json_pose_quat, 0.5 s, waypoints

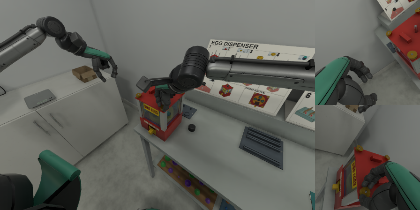R 428 166 1026, 3 6 -100, 69 72 6, 17, tips 16 31 124, 23 62 124, 6 66 125, -10 41 57, -22 41 51. L 457 439 1087, 0 0 -100, -97 25 -1, 31, tips 15 -24 125, 24 -70 125, 6 -70 125, -10 -41 66, -22 -39 59. Base. Head 25 34. Camera 132 38 1308, 68 35 -65, 42 -91 -5
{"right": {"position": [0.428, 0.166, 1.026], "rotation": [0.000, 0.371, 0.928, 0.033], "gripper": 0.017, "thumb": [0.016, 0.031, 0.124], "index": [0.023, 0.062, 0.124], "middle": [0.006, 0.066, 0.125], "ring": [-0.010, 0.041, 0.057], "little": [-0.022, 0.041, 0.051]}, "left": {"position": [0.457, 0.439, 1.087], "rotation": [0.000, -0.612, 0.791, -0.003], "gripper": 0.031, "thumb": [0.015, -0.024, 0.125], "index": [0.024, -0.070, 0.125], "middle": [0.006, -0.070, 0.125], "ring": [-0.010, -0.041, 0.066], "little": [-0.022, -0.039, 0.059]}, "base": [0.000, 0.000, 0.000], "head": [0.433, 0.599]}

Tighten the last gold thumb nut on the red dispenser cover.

{"right": {"position": [0.433, 0.165, 1.024], "rotation": [-0.012, 0.699, 0.714, 0.027], "gripper": 0.002, "thumb": [0.014, 0.040, 0.121], "index": [0.023, 0.059, 0.123], "middle": [0.006, 0.061, 0.123], "ring": [-0.010, 0.043, 0.056], "little": [-0.021, 0.041, 0.051]}, "left": {"position": [0.458, 0.439, 1.087], "rotation": [0.001, -0.612, 0.791, -0.004], "index": [0.024, -0.071, 0.125], "middle": [0.006, -0.071, 0.125], "little": [-0.021, -0.039, 0.059]}, "head": [0.431, 0.599]}
